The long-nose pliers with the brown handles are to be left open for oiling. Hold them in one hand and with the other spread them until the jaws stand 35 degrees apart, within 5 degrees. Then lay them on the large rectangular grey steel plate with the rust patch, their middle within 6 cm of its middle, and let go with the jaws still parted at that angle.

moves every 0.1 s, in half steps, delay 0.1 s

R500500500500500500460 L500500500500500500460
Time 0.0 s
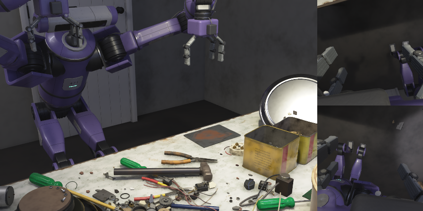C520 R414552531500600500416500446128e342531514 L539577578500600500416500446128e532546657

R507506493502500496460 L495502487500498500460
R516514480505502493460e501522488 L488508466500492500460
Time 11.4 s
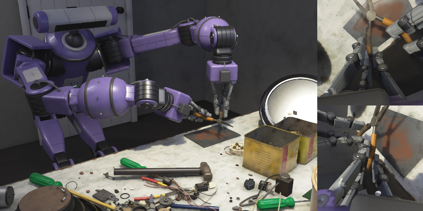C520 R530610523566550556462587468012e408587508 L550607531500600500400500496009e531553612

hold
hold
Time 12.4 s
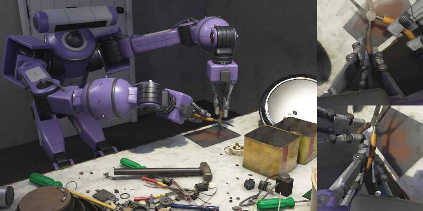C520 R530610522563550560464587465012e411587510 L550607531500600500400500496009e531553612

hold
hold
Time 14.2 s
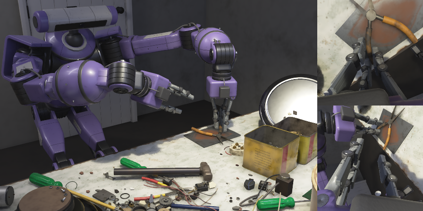C520 R512591505563550560464587466040e399576504 L550621531500600500400500496009e532558613

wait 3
R502500502 L502498500
hold
hold
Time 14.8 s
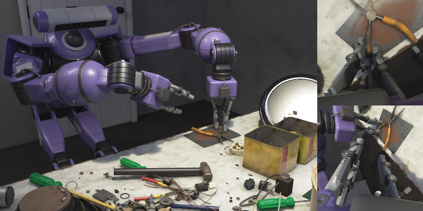C520 R512591505563550560464587466040e399576504 L550621531500600500400500496009e532558613

R500500500
hold
L500500502500500500525
hold
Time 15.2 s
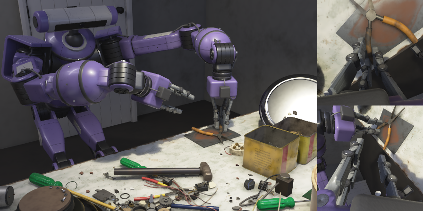C520 R513591506563550560464587466040e399576504 L550621531500600500400500496009e532558613

L500500500
hold
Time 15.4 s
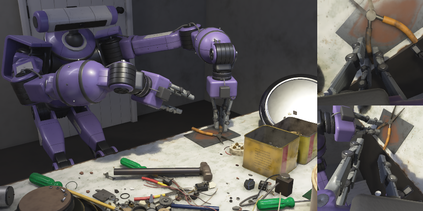C520 R513591506563550560464587466040e399576504 L550621531500600500400500496023e532558613

hold
hold
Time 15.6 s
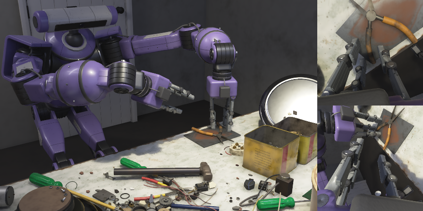C520 R513591506563550560464587466040e399576504 L550621531500600500400500496034e532558613

L500492500
L500480500
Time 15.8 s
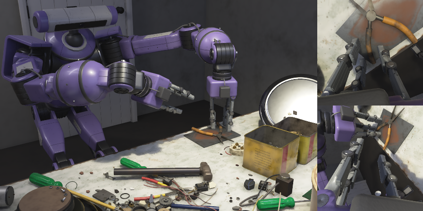C520 R513591506563550560464587466040e399576504 L550621531500600500400500496034e532558613

L500462500
L500444502
